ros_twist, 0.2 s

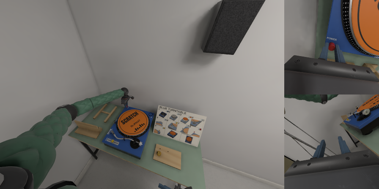R 225 -68 202, 24 97 0, 88 -22 -43, 42. L 879 320 129, 0 0 -100, -98 18 0, 20. Base. Head 9 39. Camera 142 14 925, 77 12 -63, 16 -99 0

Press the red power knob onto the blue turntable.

right_twist: {linear: {x: 0.002, y: 0.000, z: -0.001}, angular: {x: 0.00, y: 0.00, z: 0.00}}
right_gripper: {position: 0.042}
left_twist: {linear: {x: 0.000, y: 0.000, z: -0.003}, angular: {x: 0.00, y: 0.00, z: 0.00}}
left_gripper: {position: 0.000}
cmd_vel: {linear: {x: 0.000, y: 0.000}, angular: {z: 0.00}}
head: {pan: 0.00, tilt: 0.00}
